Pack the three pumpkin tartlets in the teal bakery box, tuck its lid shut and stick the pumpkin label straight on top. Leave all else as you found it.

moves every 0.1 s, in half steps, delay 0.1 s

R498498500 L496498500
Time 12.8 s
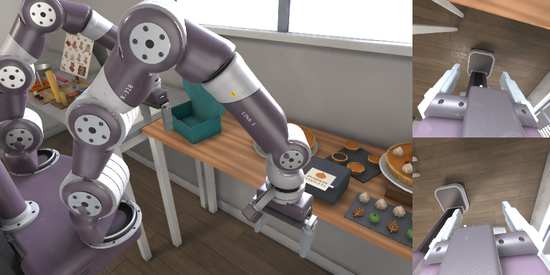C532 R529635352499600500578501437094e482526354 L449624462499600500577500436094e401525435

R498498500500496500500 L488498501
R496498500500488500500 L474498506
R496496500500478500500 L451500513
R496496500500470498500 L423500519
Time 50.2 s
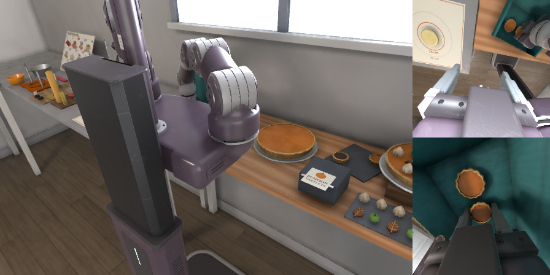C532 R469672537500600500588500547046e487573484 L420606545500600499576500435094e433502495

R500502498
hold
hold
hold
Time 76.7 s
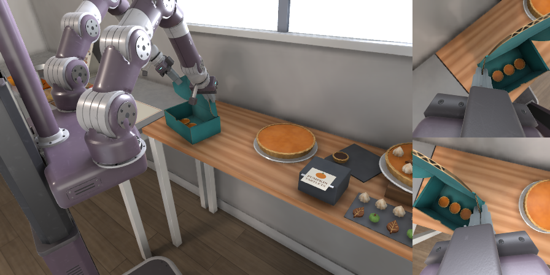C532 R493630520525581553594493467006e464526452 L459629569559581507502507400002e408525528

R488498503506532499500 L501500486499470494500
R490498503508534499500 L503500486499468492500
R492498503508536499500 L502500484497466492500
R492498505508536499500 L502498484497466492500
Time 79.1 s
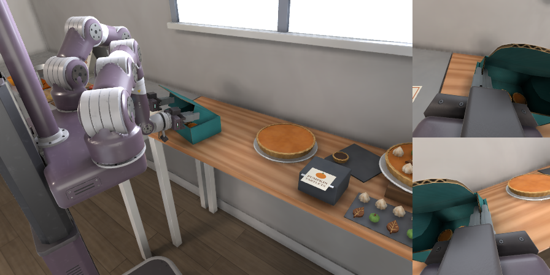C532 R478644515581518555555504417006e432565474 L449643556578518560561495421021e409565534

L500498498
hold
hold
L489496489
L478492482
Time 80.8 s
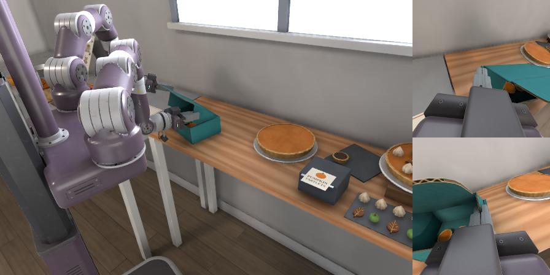C532 R478644515581518555555504417006e432565474 L452635572588544517521496402000e395544538

L539496508494530517500
L540502500494530517500
L545510492494528519500
L549516483494528519500
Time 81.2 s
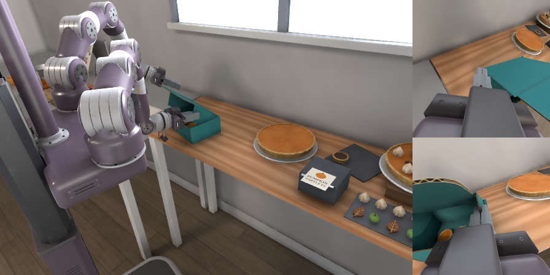C532 R478644515581518555555504417006e432565474 L460636572584555498502493400000e402544539

L552522477494530517500
L554526473494530517500
L555528471492530517500
L553528471492528517500
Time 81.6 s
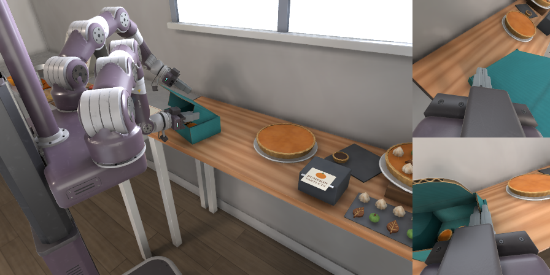C532 R478644515581518555555504417006e432565474 L472642567573564476480486403000e412551540

L553528471494528517500
L551530469496526516500
L541534468497518510500
L531536469498510504500
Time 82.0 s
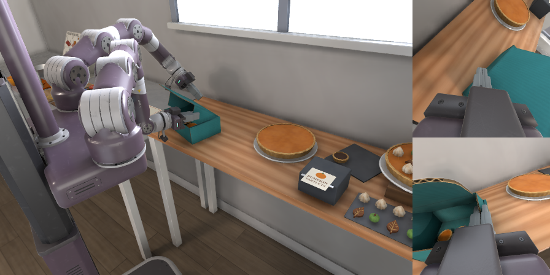C532 R478644515581518555555504417006e432565474 L483651561558571460464478409000e422562539

L517530470
L502522476500500500500
L496512484
hold
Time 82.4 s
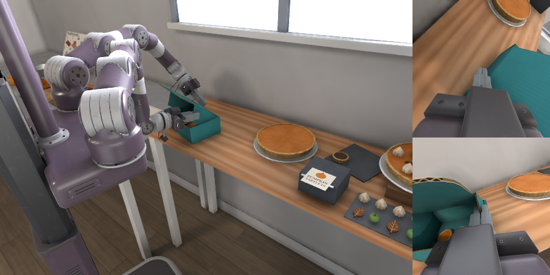C532 R478643515581518555555504417006e432565474 L485654557558571459463478410000e424565538

hold
hold
R500500500500500500516
hold
hold
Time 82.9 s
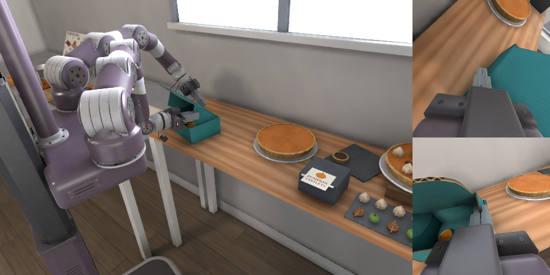C532 R478644515582518555555504417022e432565474 L485655557558571459463478410000e424566538

hold
R495496494
R483494486
R470492481500496500500
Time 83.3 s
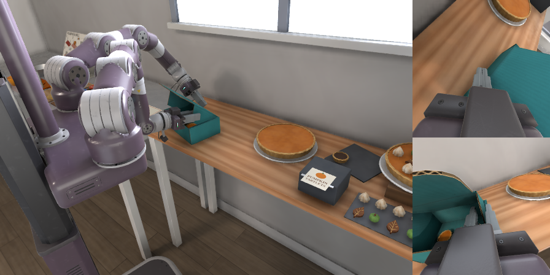C532 R478644515582518555555504417022e430564474 L485655557558571459463478410000e424566538

R462490480494490501500
R460488484488482501540
R465488493484476502540
R470490497482472502532
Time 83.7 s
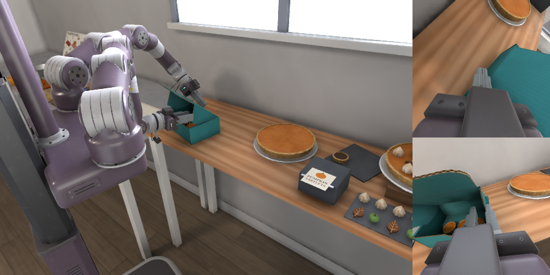C532 R469641512574523563565498424062e426559472 L484655557557571459463478410000e424566538

R472492499482470502500
R472490501480468504500
R472490499480468504500
R472492497480470502500
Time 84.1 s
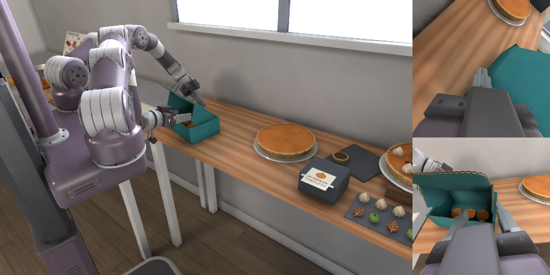C532 R463640512559534573580491440066e429550470 L484655557557571459463478410000e424566538

R470492499482470502500
R470490499482470504500
R470488501480470504500
R470488503480468502500
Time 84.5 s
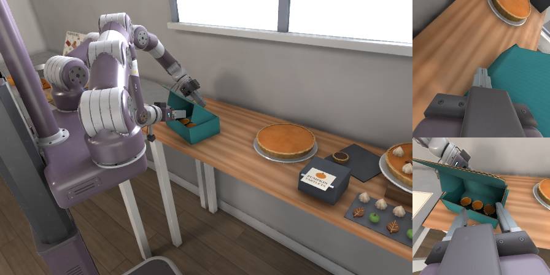C532 R456638512538547579592485464066e433541467 L484655557558571459463478410000e424566538

R470488503480468502500
R470486503480468504500
R471484507480470504500
R471482509480470504500
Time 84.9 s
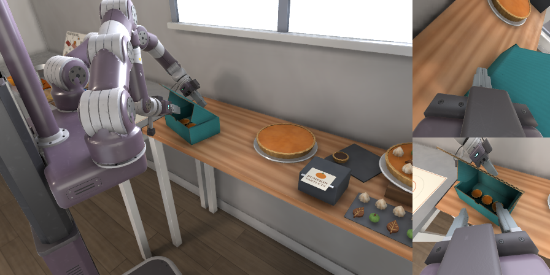C532 R450636513521558579598483487066e438532462 L484655557558571459463478410000e424566538

R471480511480470504500
R469478515480468504500
R470476521480468504500
R470472525482470502500
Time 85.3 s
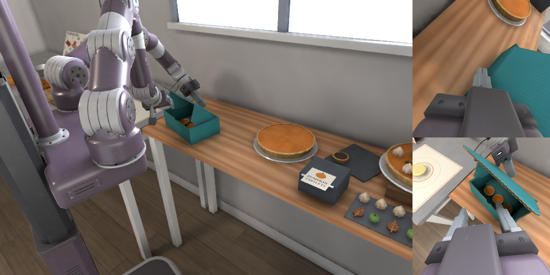C532 R443632516502570572598485512066e442523456 L484655557558571459463478410000e424566538

R468470527480470502500
R471470529482472504500
R480474524486478503500
R486480517490482501500
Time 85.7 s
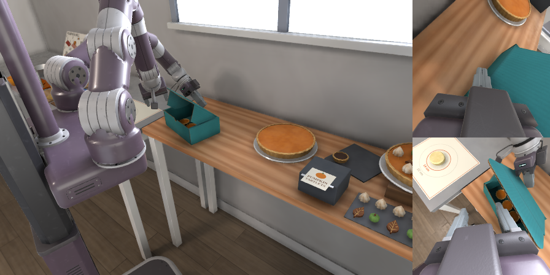C532 R436626523485579559593491536066e443519453 L484655557558571459463478410000e424566538

R485482515490484501500
R483482514490484501500
R485482513492484501500
R483482514492484503500
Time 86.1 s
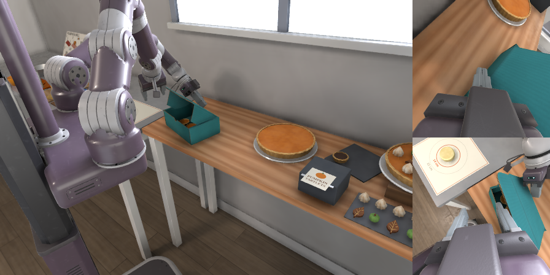C532 R433622527479583552589494546066e443519453 L484655557558571459463478410000e424566538

R483484514490486503500
R487486511490486501500
R489486509492486501500
R492488505494490501500
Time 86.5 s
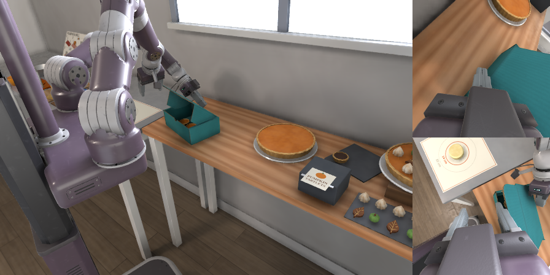C532 R430619530473586544583498556066e443521455 L484655557558571459463478410000e424566538

R496494500496496500500
hold
hold
R504506500
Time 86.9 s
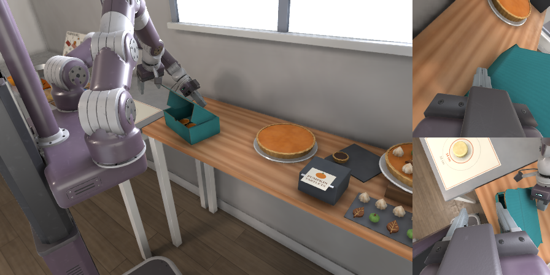C532 R429618531471587541581500558066e443521455 L484655557558571459463478410000e424566538

R508512503500498500500
R511514505
R511510505
R504512500
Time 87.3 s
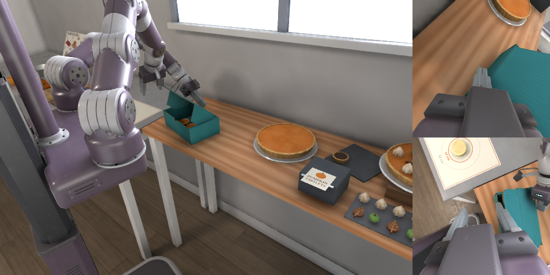C532 R432621533471587540581500559066e445524457 L484655557558571459463478410000e424566538

R498514496
R493518493
R493522493
R493524491
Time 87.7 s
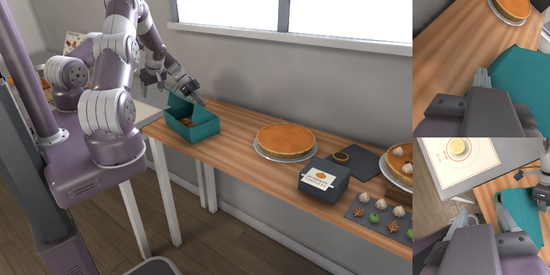C532 R431624532471587541581500559065e444526458 L484655557558571459463478410000e424566538

R491526491
R491528491
R493532493
R495538492
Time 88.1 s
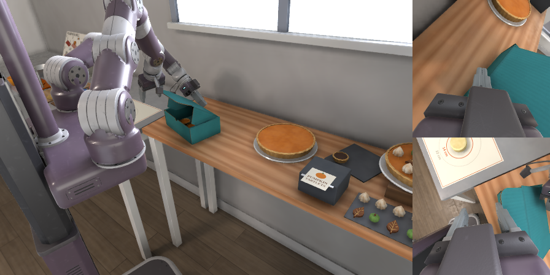C532 R428629531471587541581499559065e443528460 L485655557558571460463479410000e424566538

R497544494
R502552498
R504552500
R504532500
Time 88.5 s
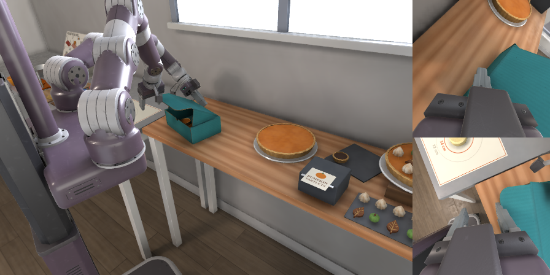C532 R427638530471587540581500559065e443534464 L485655557558571460463479409000e424566538

R504510498
hold
hold
hold
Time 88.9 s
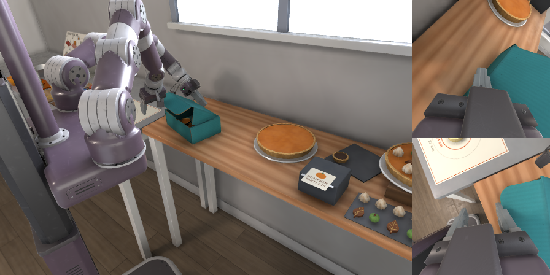C532 R427641530471587540581500559065e443535465 L485655557558571460463479409000e424566538

R506510501504502498500
R511520507507502491500 L495500494500500500500
R521532514509502487500
R532538521511502485500 L497500494500500498500
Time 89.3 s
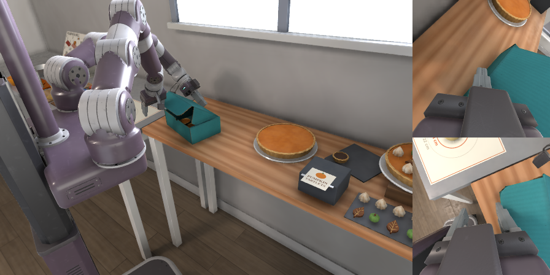C532 R430645532476586544581493558065e443538466 L485655557559570460463479409000e424565538

R543536526507502489500 L497500494502502498500
R547528526505502493500
R536526519505502493500 L498500496504500496500
R519530508505502491500 L498500496507500491500
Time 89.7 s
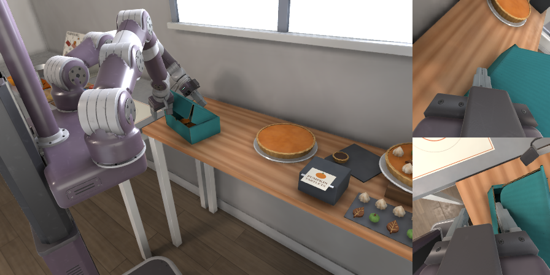C532 R438653538482586548581485557066e446545470 L485654557560570461463481409000e424565538

R506530501505500493500 L498498496511500487500
R500526500505500493500 L498496496512500483500
R500516500507500491500 L498496496510500483500
R500508500509500487500 L498498496511500485500
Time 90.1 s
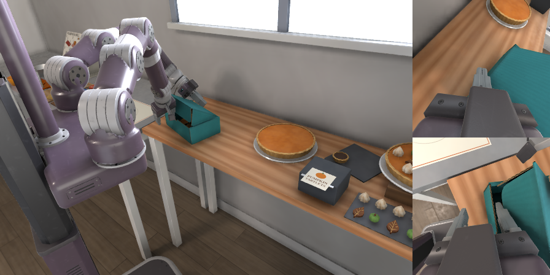C532 R439658538487584552580478556065e445550471 L485654557568565466461493408000e422563538

R502504498511500487500 L498498496511500487500
R502502498511500487500 L498498496509500487500
R502502500512500483500 L500498496510500483500
R502498500514500479500 L498498496514500479500
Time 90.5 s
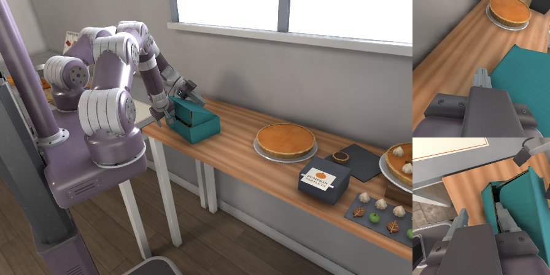C532 R439660538496581559577465554065e441554468 L485653557574561471461503408000e421562538

R496478496512500483500 L498500496514502481500
R489458491507500487500 L497502494512502481500
R481452486505500493500 L498502496514500477500
R474460480 L498498496517498472500
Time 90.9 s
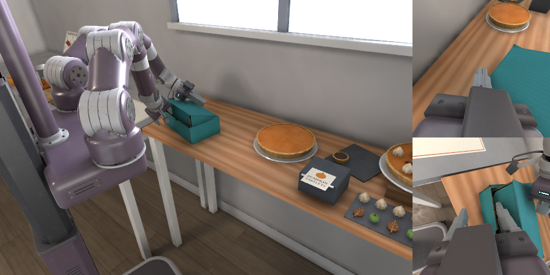C532 R437654537503577563573455551065e437549465 L485652557581553475462517409000e419563538

R470472477 L498498496519500472500
R467486473 L500494496519500470500
R467492475 L498492496517500472500
R474496480 L498494496516500474500
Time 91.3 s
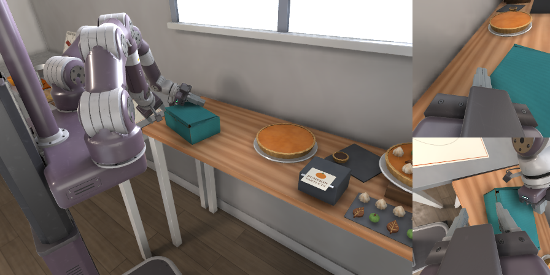C532 R430650532504577564573454551066e432544462 L484651557590539482467535413000e417567539

R481498486 L498496498514500481500
R489498491 L498496498509500485500
R493498495 L500498498505500491500
hold
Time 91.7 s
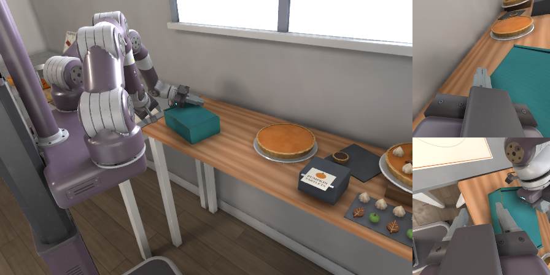C532 R427650530504577564573454551066e430543461 L484650557594532484471544415000e416570539

hold
L500500498
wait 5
R511498489500502498495 L500496496498500502500
R526498475502502496500 L498488496493500509500
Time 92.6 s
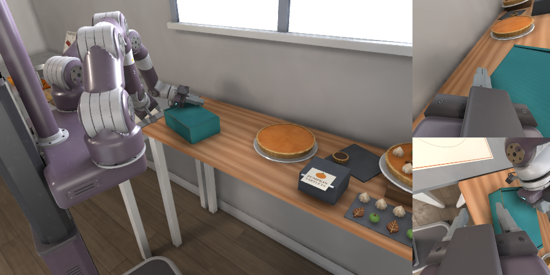C532 R427650530504577564573454551065e430543461 L484650557593532484470544415000e416569539

R546496455503502492495 L498476496489500515500
R562496436505502487500 L497468494484500522500
R571494427507504485495 L495468492482500526500
R577496424506506483500 L493472493483500528500
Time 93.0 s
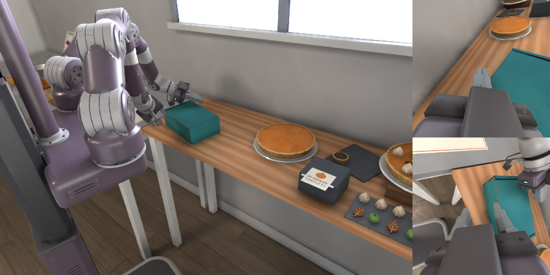C532 R438649520510575566570448549051e436540458 L484646556588543480466530411000e417559538

R579496426506504483495 L489478491481500528500
R579496426506504483500 L485482489481500528500
R579496424506506483495 L482488484481500528500
R579496422506506483500 L480492480481502528500
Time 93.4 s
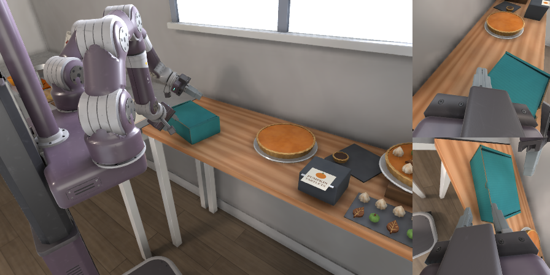C532 R456648504520570569565438544041e445539454 L481642554578557473462509408000e417550536

R579496422506506483495 L478496478481502528500
R579496422506506483500 L476500478483500528500
R579496424506504483495 L480500482486500521500
R579496424506504483500 L487500487491502515500
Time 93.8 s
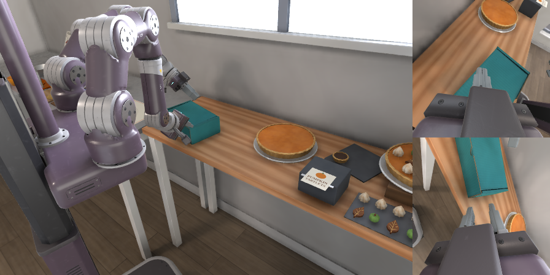C532 R473647488530563571558429539031e459542449 L476641550565567464461489408000e418546535

R581494422506506483495 L493500491
R579494422506506483500 L498498496498500502500
R579494422506506483495
R579494424506506483500
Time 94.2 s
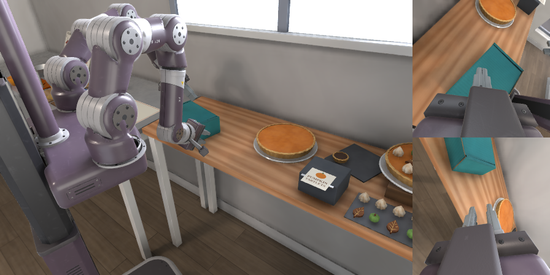C532 R490646472539556573551421533021e478547437 L475642549561569462462484409000e418546535

R577494422506504483500 L500498496
R577494422506504483500
R579494422507506485500
R577494422505506485500
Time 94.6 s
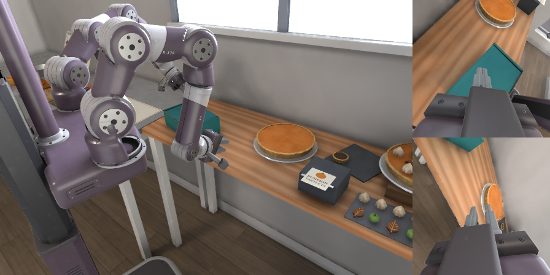C532 R507645456548547574542413528021e494551414 L475642549561569462462484409000e418546535

R577492422504504484500
R577492422504504484500
R575494423507506485500
R575494423507506485500
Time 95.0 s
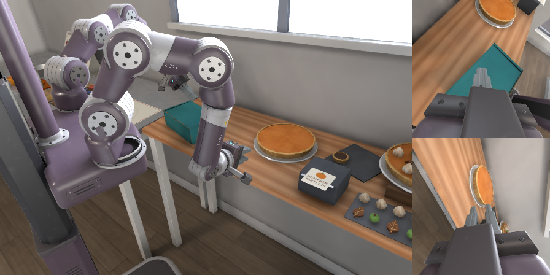C532 R525644440555538575532408523021e500554393 L475642549561569462462484409000e418546535

R575494423505504485500
R575492424505504485500
R573492425507506485500
R573492425506506483500
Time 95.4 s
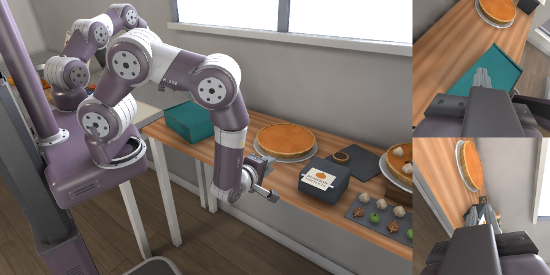C532 R544642422561526575521404516021e502559379 L475642549561569462462484409000e418546535

R571492427505504485500
R564492434505504487500
R548494451503504490500
R529494469501504494500
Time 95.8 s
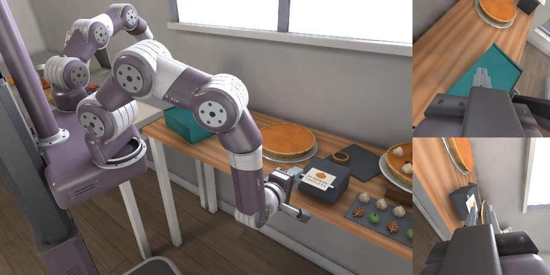C532 R558641408565517574512401512021e503565370 L475641549561569462462484409000e418546535

R513496487
R502496496500502498500
R498498500
hold
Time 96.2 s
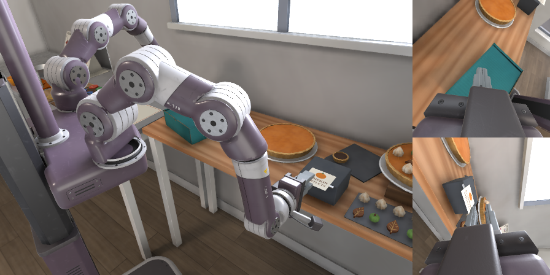C532 R560641406566516574510401512021e503566369 L475642549561569462462484409000e418546535

hold
hold
L498498500
R496496502 L496498502
hold
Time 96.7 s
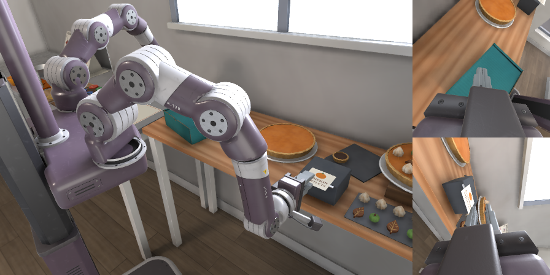C532 R560641406566516573510401512021e503566369 L475641549561569462462484409000e418546535

hold
hold
R500508502502500498500
R503518506506500495500
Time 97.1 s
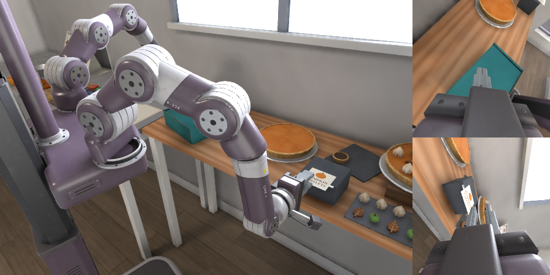C532 R560642407566515573510401512021e503567370 L475641549561569462462484409000e418546535

R507536513507500493500
R514550519509500491500
R518550524511500489500
R521540528511502491500
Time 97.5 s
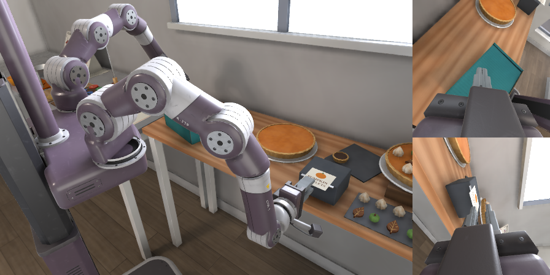C532 R563651411566506575503400504021e505582372 L475641549561569462462484409000e418546535

R516522525509502493500
R514506519
R509500511502502498500
R503498506
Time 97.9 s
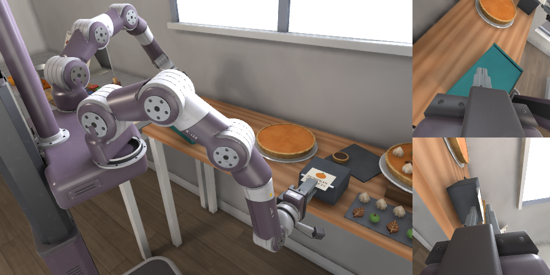C532 R567655415567500574500400500021e506589376 L475641549561569462462484409000e418546535

hold
hold
hold
R498498500500500500479
hold
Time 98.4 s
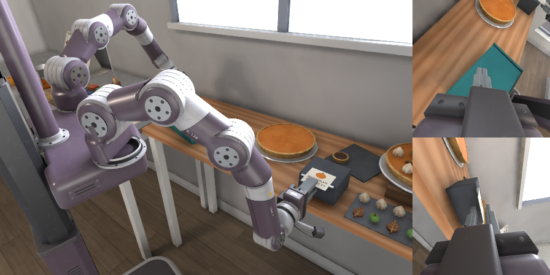C532 R567655416567500574500400500012e506589377 L475641549561569462462484409000e418546535

hold
hold
R500498498502500496500
R500498498507500491500
